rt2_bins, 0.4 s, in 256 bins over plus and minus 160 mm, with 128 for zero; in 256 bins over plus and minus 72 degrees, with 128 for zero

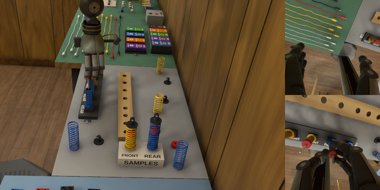R 425 -108 935, -1 -8 -100, 10 -99 8, 15, tips 0 -17 145, 23 3 145, 0 15 146, -23 6 147. L 445 276 1079, 0 0 -100, 0 -100 0, 126, tips 0 76 145, 23 -74 147, 0 -74 147, -23 -74 147. Base. Camera 312 -1001 1451, 27 79 -55, 96 -27 8

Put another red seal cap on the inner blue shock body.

0 127 128 126 128 128 128 254 128 131 127 128 126 127 128 126 127 128 127 127 128 128 128 128 128 128 0 128 128 128 128 128 128 128 128 128 128 128 128 128 128 128
